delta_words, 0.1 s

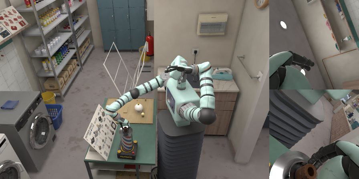R -139 1188 1185, 1 100 -1, 96 -2 -26, 30, tips 13 18 104, 20 60 106, 6 60 105. L 180 629 1014, -70 21 -68, 69 44 -57, 81, tips 13 10 103, 18 -89 104, 3 -90 105. Base. Camera 2340, -3 57 82, 100 6 0

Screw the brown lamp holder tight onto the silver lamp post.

R right 0 tipaway 1 ccw 2 close 1t499500500 L right 0 tipaway 0t500500500i500500500 B500500500
